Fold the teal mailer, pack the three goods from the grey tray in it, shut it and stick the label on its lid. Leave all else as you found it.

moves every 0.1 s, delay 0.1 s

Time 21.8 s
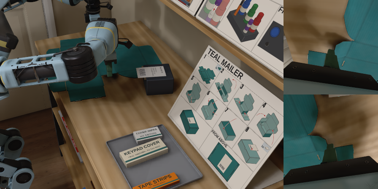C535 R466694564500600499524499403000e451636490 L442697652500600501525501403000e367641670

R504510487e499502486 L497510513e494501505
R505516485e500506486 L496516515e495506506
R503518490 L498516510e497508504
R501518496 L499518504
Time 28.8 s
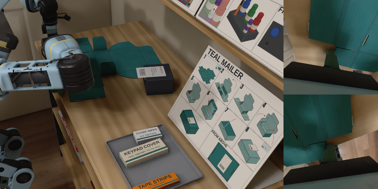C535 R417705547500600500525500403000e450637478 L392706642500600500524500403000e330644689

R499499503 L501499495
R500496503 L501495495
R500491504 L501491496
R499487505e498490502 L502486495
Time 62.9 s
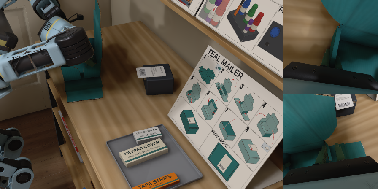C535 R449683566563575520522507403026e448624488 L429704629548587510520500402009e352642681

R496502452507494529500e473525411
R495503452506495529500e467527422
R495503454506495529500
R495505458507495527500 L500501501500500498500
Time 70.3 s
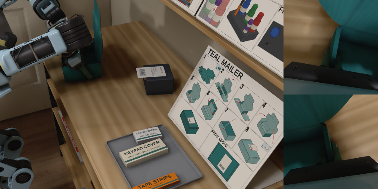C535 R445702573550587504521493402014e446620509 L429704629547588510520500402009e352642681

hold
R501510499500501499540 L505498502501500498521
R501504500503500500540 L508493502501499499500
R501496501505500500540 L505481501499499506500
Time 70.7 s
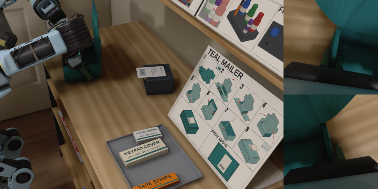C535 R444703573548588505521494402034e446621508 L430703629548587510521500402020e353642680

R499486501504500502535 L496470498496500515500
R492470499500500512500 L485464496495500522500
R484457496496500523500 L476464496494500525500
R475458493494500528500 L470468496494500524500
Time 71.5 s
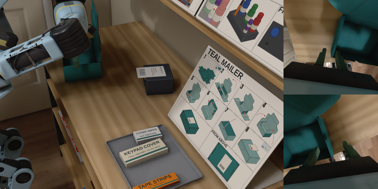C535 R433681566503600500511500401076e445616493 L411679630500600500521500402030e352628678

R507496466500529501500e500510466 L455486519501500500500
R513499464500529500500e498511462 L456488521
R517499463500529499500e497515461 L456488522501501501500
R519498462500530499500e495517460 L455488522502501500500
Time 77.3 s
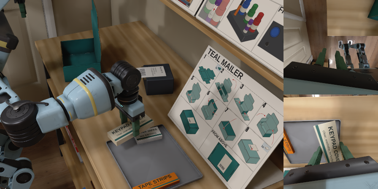C535 R487688473505600505439499579055e421646430 L358669655500600500520500402030e293640688

R469490542503487498500
R469491543502488499500e502493504
R470491543501488499500
R470491543501488499500
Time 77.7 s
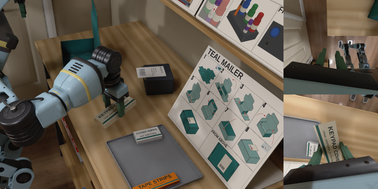C535 R473683494507599510424499565055e421644431 L358669655500600500520500402030e293640688

R470492543501488500500
R471492544500488500500
R472493544499488500500e519484522
R472493544499489500500e520482526
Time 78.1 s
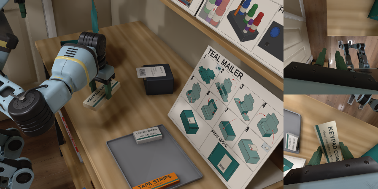C535 R460679513506599511413500550055e429639438 L358669655500600500520500402030e293640688

R472493543498489500500e521483529
R472494544498489501500e522482535
R473495544498489501500e521482538
R475495545498489501500e519480541
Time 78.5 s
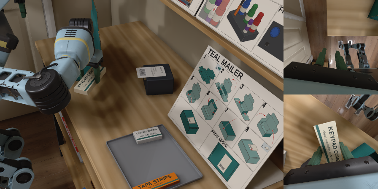C535 R450677530504600508407500537055e436633448 L358669655500600500520500402030e293640688

R475496546498488501500
R476497546498488501500
R477497546498489501500
R478498546498489501500e509488553
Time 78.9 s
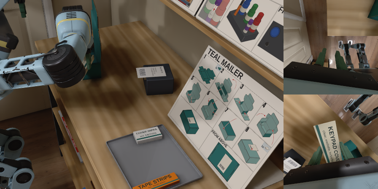C535 R438675553501600505402500518055e445624474 L358669655500600500520500402030e293640688

R479499547499489500500e505489554
R481500549499489500500e502492555
R483502549499488500500e499496556
R486504549499488500500e496499555
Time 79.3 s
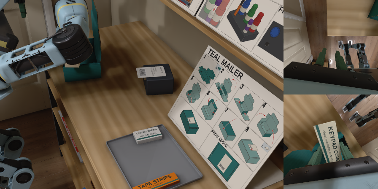C535 R430675574500600502400500500055e447620499 L358669655500600500520500402030e293640688

R489505550499488500500e494503552
R493507551499487500500e491506552
R497509547499488500500e490509546
R500506529500492500500e493506527
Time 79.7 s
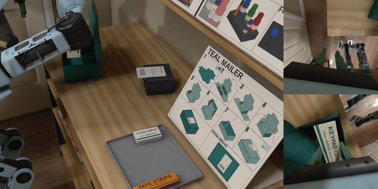C535 R427677593500600500401500483055e444621516 L358669655500600500520500402030e293640688

R501502509
hold
hold
hold
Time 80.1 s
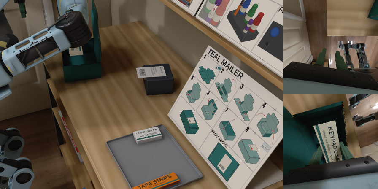C535 R427678598500600500402500479055e443623523 L358669655500600500520500402030e293640688

hold
R503522500500501500500
R506544499500502500500
R505553500500502500500
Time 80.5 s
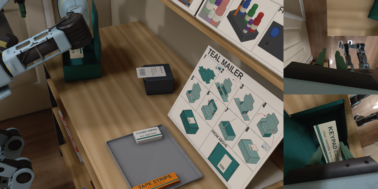C535 R428685598500600500402500480055e443625524 L358669655500600500520500402030e293640688

R502549500
R499534500
R499517500
R500506500
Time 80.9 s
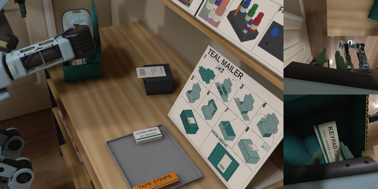C535 R429703598500600500402500481055e446636525 L358669655500600500520500402030e293640688

hold
hold
R500500500
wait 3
R500500500500500500515
hold
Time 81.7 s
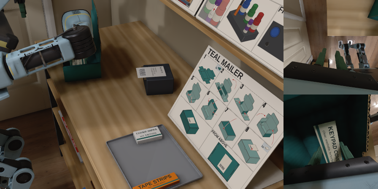C535 R429703598500600500402500481055e446636525 L358669655500600500520500402030e293640688

hold
hold
R500499500
R500483500
R500462500
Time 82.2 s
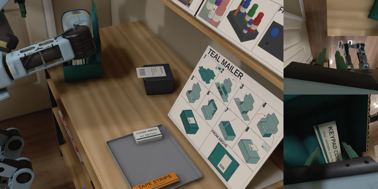C535 R429702598500600500402500481070e445634524 L358669655500600500520500402030e293640688

R499452495501502499500
R499454488501504498500
R501466474503509496500
R504480459505515494500e505479454
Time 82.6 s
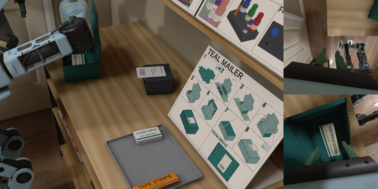C535 R429682594503600502401503486070e445624517 L358669655500600500520500402030e293640688

R509489450505517494500
R513493448505516495500
R517495449504515497500
R520497450503514497500
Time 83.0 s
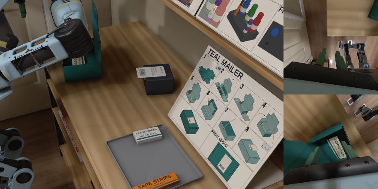C535 R432678573512599508401511511070e447620492 L358669655500600500520500402030e293640688

R523498451502514498500e495504444
R526499452502513498500e491505445
R528500453502513499500
R529501454501513499500
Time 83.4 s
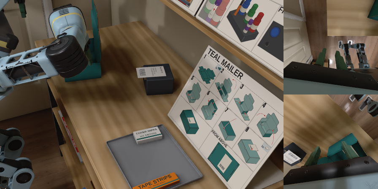C535 R441677554517598510405513529070e444622474 L358669655500600500520500402030e293640688

R530503455500513499500 L500500500
R531503456500512499500
R532503457501512499500e482514462
R533503457501513499500
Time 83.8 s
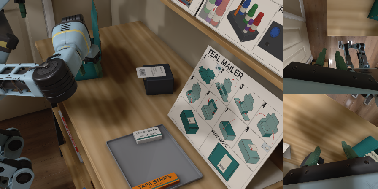C535 R456678532520598508414514549070e436631450 L358669655500600500520500402030e293640688

R534504458501513499500
R534505459501513500500
R535506459502513499500
R536506460503513498500
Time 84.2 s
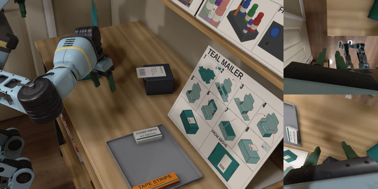C535 R470680513521598506425512565070e429638438 L358669655500600500520500402030e293640688

R536506460503514498500
R536507460504515498500
R536508461505516498500
R536509461506517497500
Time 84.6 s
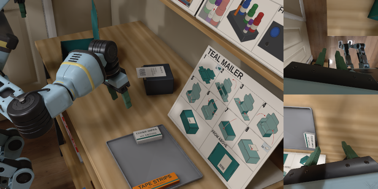C535 R486683495525597507441510580070e424643433 L358669655500600500520500402030e293640688

R534510462508519497500
R532512462510521497500
R521508474507515497500
R508503491503506498500
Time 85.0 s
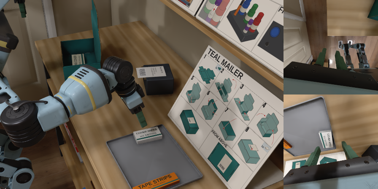C535 R498687480530595510464502593070e421646430 L358669655500600500520500402030e293640688

hold
hold
R500500500
hold
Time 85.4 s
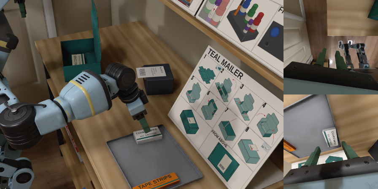C535 R500688477532594511469500595070e420647429 L358669655500600500520500402030e293640688

R502507501500500500492
R507525504e505498504 Le500500499
R510534505500501500500
R508524503
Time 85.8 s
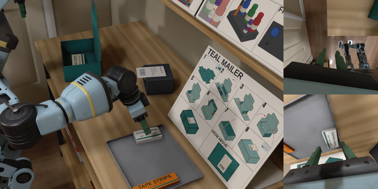C535 R502693478532594511469500595062e421647430 L358669655500600500520500402030e293640688

R503512501
R501503500
hold
hold
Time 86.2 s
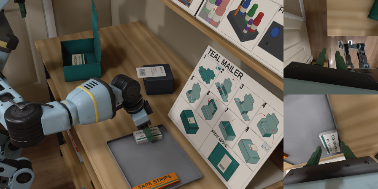C535 R504700479533594510470500595062e422647431 L358669655500600500520500402030e293640688

R500501500
R501502500
R501503501
R501504501
R501504501
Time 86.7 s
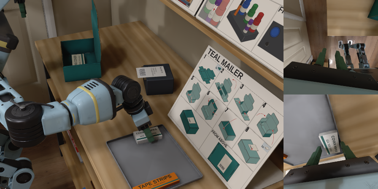C535 R504701479533594510470500595062e423647431 L358669655500600500520500402030e293640688

R502504500
R502504500
R501504501
R500500500
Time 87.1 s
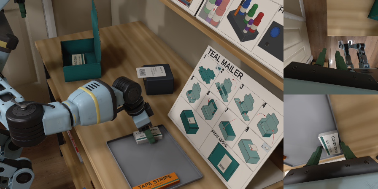C535 R505702479533594511470500595061e423647432 L358669655500600500520500402030e293640688

hold
hold
hold
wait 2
R499500500500500500481
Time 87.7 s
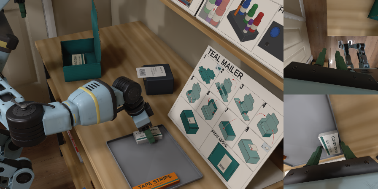C535 R505702479533594510470500595062e423647432 L358669655500600500520500402030e293640688

R498500500
R498500499
hold
hold
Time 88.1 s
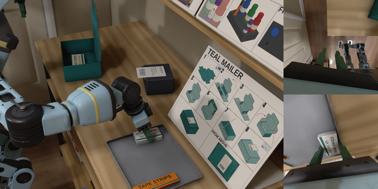C535 R504702479533594510470500595049e422647431 L358669655500600500520500402030e293640688

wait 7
R495481504499497500500
R488464511499493500500
R477467522498488501500
R467480532497484501500
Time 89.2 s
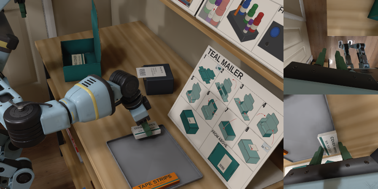C535 R501692482532594512463501593049e422646431 L358669655500600500520500402030e293640688

R463486537498483501500
R462487538498483502500
R463488538498483502500
R463488538498484502500e507489508
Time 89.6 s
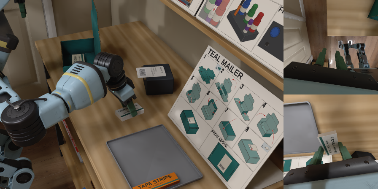C535 R485686498527595515441504581049e423644432 L358669655500600500520500402030e293640688

R463489539499485502500
R463489539499486502500
R463490540499486502500
R464490541499486502500
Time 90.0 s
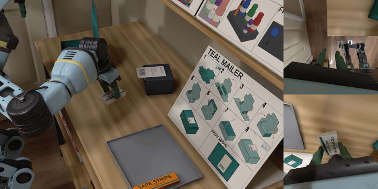C535 R471681513522596518426504567049e426640435 L358669655500600500520500402030e293640688

R465491541499487502500
R466492542499487502500
R467493543500487502500
R469493544501486502500
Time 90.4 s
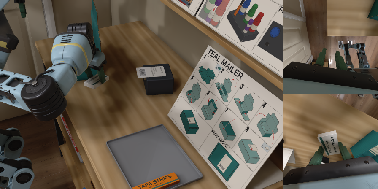C535 R454677534515597521413503548049e437633450 L358669655500600500520500402030e293640688

R470494545501486502500
R471496546501486501500
R473497547502486501500e514487543
R475498548502485501500e512489546
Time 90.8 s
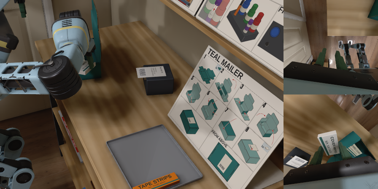C535 R443675552509597523405501532049e443629463 L358669655500600500520500402030e293640688

R478500549503485501500e510493547
R480502551503484501500e509498547
R483503552504484500500e506500548
R486504553504484500500e504503547
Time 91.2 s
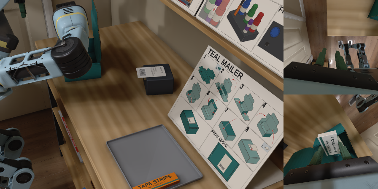C535 R432675576501596528400499505049e448626489 L358669655500600500520500402030e293640688

R489506553505483500500e502508547
R493507549505484500500e500509541
R497506530503490499500e499506525
R500502510e500503507
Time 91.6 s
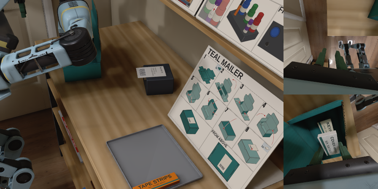C535 R428677598493594533402499482049e449628506 L358669655500600500520500402030e293640688

hold
hold
hold
hold
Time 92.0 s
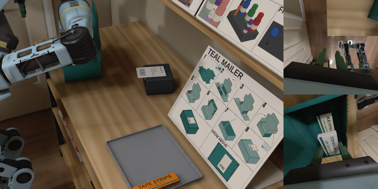C535 R428678599494594533402501481049e449629506 L358669655500600500520500402030e293640688

R500516500
R500533500500499500500
R500540500
R501536500
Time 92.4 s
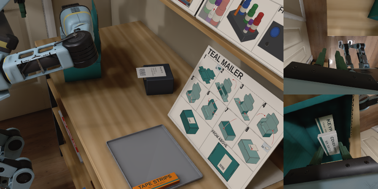C535 R428687599494594533402500480049e450632507 L358669655500600500520500402030e293640688

R500526500
R500514500
R500506500
hold
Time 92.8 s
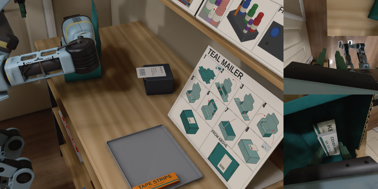C535 R428697599494594533402500480049e451639507 L358669655500600500520500402030e293640688

hold
R500501500500500500515
hold
hold
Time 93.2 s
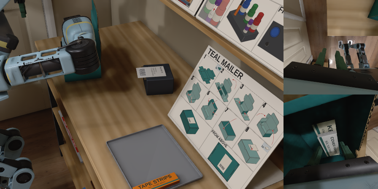C535 R428697599493594534402500480064e451639507 L358669655500600500520500402030e293640688

hold
R500487500
R500465500e497480497
R501458488499503499500e496473489
